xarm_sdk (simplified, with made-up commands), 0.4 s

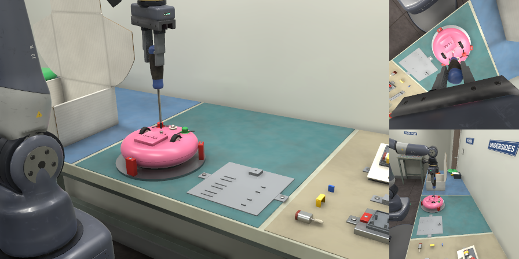R 421 -5 257, 0 5 -100, 26 97 5, 33. Base. Camera -317 -677 464, 74 57 -36, 59 -80 -5
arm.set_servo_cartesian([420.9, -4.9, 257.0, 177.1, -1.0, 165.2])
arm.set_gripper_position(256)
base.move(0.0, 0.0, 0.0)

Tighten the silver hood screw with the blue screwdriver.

arm.set_servo_cartesian([421.1, -5.1, 246.9, 177.1, -0.9, 165.2])
arm.set_gripper_position(183)
base.move(0.0, -0.1, 0.0)
